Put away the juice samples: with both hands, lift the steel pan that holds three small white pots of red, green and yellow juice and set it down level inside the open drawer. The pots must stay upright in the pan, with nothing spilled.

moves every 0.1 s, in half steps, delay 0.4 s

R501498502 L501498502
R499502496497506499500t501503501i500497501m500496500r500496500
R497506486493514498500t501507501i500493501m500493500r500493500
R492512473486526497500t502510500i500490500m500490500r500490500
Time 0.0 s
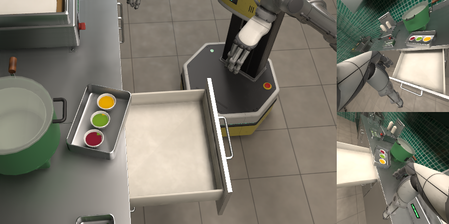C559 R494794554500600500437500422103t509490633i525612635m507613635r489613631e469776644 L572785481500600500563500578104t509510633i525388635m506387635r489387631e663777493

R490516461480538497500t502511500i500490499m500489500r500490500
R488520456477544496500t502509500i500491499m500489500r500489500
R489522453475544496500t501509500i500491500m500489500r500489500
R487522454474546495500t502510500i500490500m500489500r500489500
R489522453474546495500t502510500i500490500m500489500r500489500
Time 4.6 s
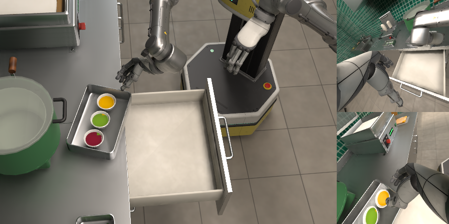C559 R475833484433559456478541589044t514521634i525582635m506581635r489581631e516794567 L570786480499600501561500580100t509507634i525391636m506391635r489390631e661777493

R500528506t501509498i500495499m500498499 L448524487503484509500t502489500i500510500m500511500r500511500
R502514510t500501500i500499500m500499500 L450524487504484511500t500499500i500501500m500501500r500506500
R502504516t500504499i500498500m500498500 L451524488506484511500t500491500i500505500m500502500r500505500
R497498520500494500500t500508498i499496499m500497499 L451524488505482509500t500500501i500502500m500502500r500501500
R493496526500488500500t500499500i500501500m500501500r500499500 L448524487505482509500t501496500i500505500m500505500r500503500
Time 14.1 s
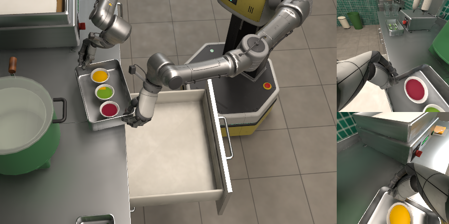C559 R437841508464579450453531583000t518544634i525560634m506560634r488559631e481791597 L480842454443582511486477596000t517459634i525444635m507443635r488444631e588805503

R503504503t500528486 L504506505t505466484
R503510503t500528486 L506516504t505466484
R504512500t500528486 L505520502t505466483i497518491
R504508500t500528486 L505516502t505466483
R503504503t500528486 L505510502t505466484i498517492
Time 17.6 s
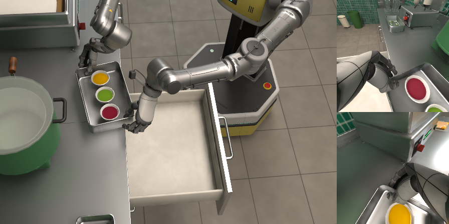C559 R438849508465579450453532583017t516534634i525568636m506567635r488568632e480795597 L480849454443582511485477596018t516467634i525432635m506433635r488432631e588809502

Rt501503500i500494499m500495500r500494500 Lt501497500i500503500m500505500r500505500
Rt500503501i500499500m500495500r500494500 L505498502t501497500i500503500m500505500r500505500
Rt500503501m500500499r500495500 Lt501497500i500504500m500505500r500506500
Rt500505499i499496499m500498499r501498499 Lt501497500i500504500m501500500
Rt502518493i498489496m500494497r501496498 Lt500501500i500504500r500501500
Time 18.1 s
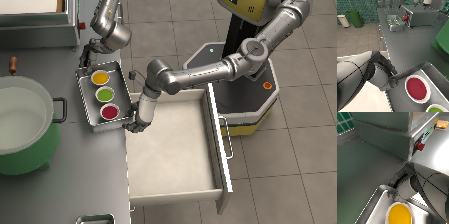C559 R437850509465579450453532583008t517538634i525562636m506562635r488562632e480796597 L480850454443582511485476596010t516463634i524435635m506437635r488437631e588810502

Rt503528486i497482492m500490496r501493497 Li500504500m500499499
Rt503529485i497481491m499490495 Li500504500
Rt503529486m499489495 Lt501493498i500502499m499502499r500502499
Rt503529487 Lt502481494i498508496m499506498r500504498
Rt503529486i493484493m500491496 Lt503470488i497514493m499509497r501505498
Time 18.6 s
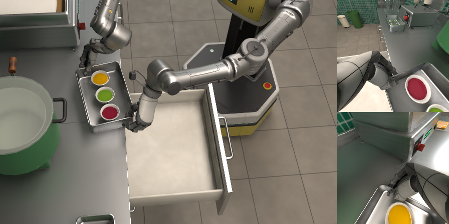C559 R438850509464579450453532583002t517541634i525560636m507560635r489559632e480796597 L480850454443582511485477596004t517460634i525441635m507441636r488443632e588810502

Rt503530486i493484493 Lt503469486i497516492m500509496
Rt503530486m499491496 Lt503470486i497516492
Rt503529487 Lt503470486r500505498
Rt503529486 Lt503470486
R504494500t503529486 L503494503t503470486
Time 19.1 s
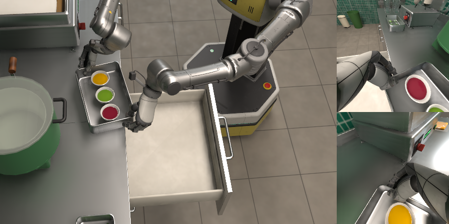C559 R437850509464579451454531583000t517542633i527558635m507559635r489557632e480796596 L480850454444582511485477596000t517458634i524443635m506442635r488443631e588810502

R504490500t503529486 L503492503t503470486
R504484500t503529487 L503486503t503470486
R505476502t503529487r500494497 L504476505501500502500t502470486
R505470502t503529487 L504470505t502470486
R503468503t503529487 L504466505t502470486i501515493m499509495
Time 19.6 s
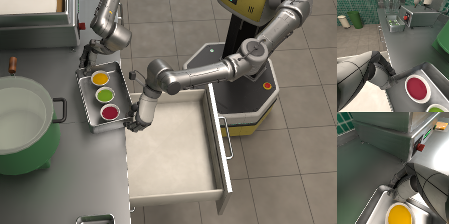C559 R437850509464579451454531583000t517542633i526558635m506559635r489557632e480796596 L480850454444582511485477596000t517458634i521443634m507443635r489444631e588810502

R503470503t503529487 L503470503t502470486
R503476503t503529486 L501476504t502470486i500515494
R505480502t503529486 L504486505t502470486i497513495
Rt503529486 L504492505t502470486i496512495r500506497
Rt503529487 Lt502470486i496513494
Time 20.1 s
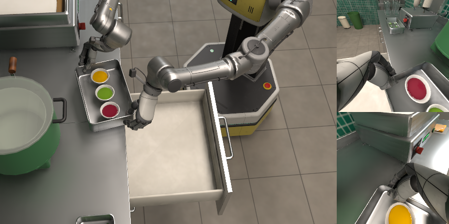C559 R437845508464579451454531583000t517542633i526558635m506559635r489557632e481793596 L480845454443582511485477596000t517458634i522443634m507443635r489444631e589807502

Rt503529487 Lt502470486
Rt503529487 Lt502470486r500505498
Rt503529486 Lt502470486
Rt504529486 Lt502470486
Rt503529486 Lt502470486
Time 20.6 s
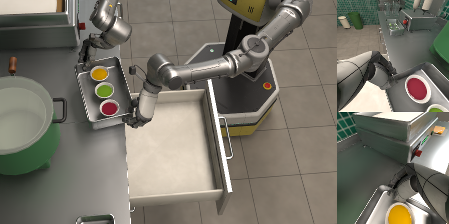C559 R437842509464579451454531583000t517542633i526558635m506559635r489557631e481792596 L480843454443582511485477596000t517458634i525443635m507443634r489444631e588806502

Rt503529487 Lt502470486
Rt503529487 Lt502470486r500506497
Rt503529487 Lt502470486
R510496498t504529486 L509496501t502470486
R522496492497500499500t504529486 L521496492t502470486
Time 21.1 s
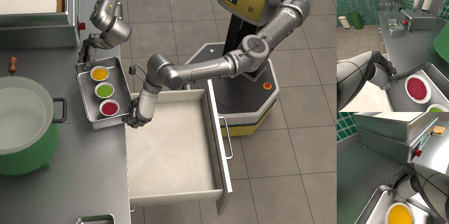C559 R437842509464579451454530583000t517542633i526558635m506559635r489557631e481792596 L480843454443582511485477596000t517458634i525443635m507443634r488444631e588806502

R541494485t504529486 L536496482500502500500t501470486r501505498
R559494476497502499500t504529486 L552496472500504500500t501470486
R575494468497504499500t504529486 L564496461502506499500t501470486
R592494461497506499500t504529486 L576496452503508501500t501470486
R602494458496508500500t504529486 L582496446503510501500t501470486
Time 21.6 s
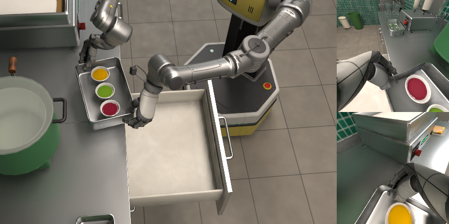C559 R439842508464579451454530583000t517542633i526558635m506559635r489557631e482792595 L481843453443582511485477596000t517458634i525443635m507443634r488444631e590806501

R606496458496508500500t503529486 L584494445502512499500t501470486
R606496458497510499500t504529486 L582494444502512499500t501470486
R604496459497510499500t504529486 L580496445500512500500t501470486i497512494r500506497
R604504459497508499500t503529486 L580506447501510502500t501470486e548530480
R600516460497508499500t504529486 L577516450501510502500t501470486
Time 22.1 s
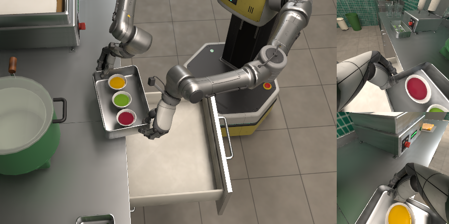C559 R458842499461579453459530586000t517542633i526558635m506559635r489557631e491792585 L497843442444582513490477597000t517458634i525443635m507443634r489444631e605808492

R585538466497508499500t503529486 L565540457502510499500t501470486
R567564475496506500500t503529486 L548564467502508499500t501470486m499510495r500505498
R540586487496504500500t503529486 L527586481502506499500t501470486
R520594497t503529486 L512594493t501470486
R507594502t503529486 L503594501t501470486i498512495
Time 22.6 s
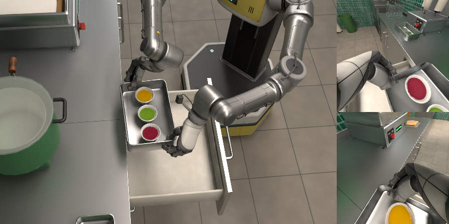C559 R484844488457579457467530590000t517542633i526558635m506559635r489557631e510795570 L518844427445581519500477597000t517458634i525443634m507443634r489444631e621813485

R502586506t503529486 L502588506t501470486
R502578506t503529486 L502578506t501470486r500506497
R502570506t503529486 L502570506t501470486
R501560504t504529486m500492496 L500562506t501470486
R501554504t504529486 L500554506t501470486
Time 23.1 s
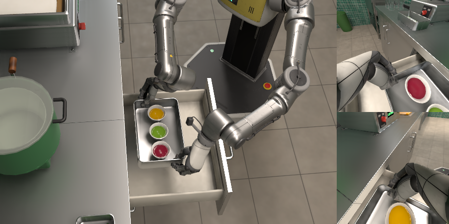C559 R493866483454579459471530591000t517542633i526558635m506559635r489557631e518808563 L525866421447582522504477597000t517458634i525443634m506443635r489444631e626825484

R501544504t503529486 L500544504t501470486
R502536506t503529486 L500536506t501470486
R502526506t504529486 L500526506t500470486
R501518504t504529486 L501518504t500470486
R501508504t504529486 L501510504t500470486
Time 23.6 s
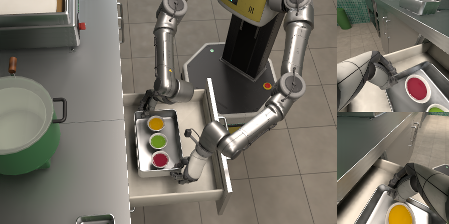C559 R493885483455579459471530591000t517542633i526558635m507559635r489557631e520819562 L525885421446582522504477597000t517458634i525443634m506443635r488444631e626835485

Rt504529486 Lt500470486
Rt504529486 Lt500470486r501505498
Rt504529487 Lt500470486
Rt504529487 Lt500470486
Rt504529487 L501496504500500500500t500470486
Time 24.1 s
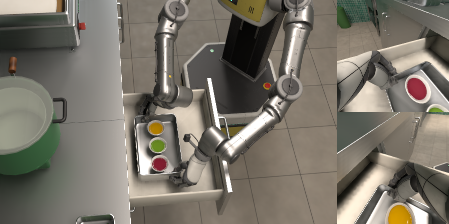C559 R493892483455579459471530591000t517542633i526558635m507559635r489557631e521824561 L525892421446581522504477597000t517458634i525443634m506443634r488444631e625838486

Rt504529487 Lt500470486
Rt504529487 Lt500470486
Rt504529487 Lt500470486i497511496
Rt504529487 Lt500470486
Rt504529487 L501496504500500500500t500470485m500510494
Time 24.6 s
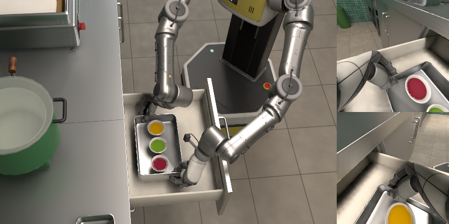C559 R494892483455579459471530591000t517542633i526558635m507559635r489557631e521824561 L525892421446582522504477597000t517458634i525443634m506443634r489444631e625838486

Rt504529487 Lt500470486i498512495
Rt504529487 Lt500470486
Rt504529487 Lt500470486
R501500502t502520492i497489495m500495498r500496498 Lt499480492i498508497m499507497r500503499
Rt501505498i499497499m500499499r500499500 Lt500495498i499502499m500502499r500501500
